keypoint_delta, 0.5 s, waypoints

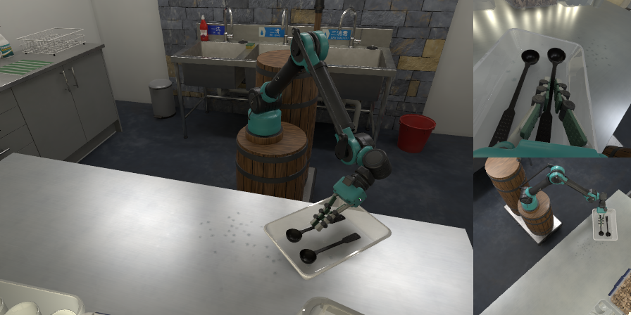R 229 718 716, -72 56 -40, -48 0 88, 9. Camera 770, -2 55 84, 100 3 0

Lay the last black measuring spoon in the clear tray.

R501523499496500505501500498
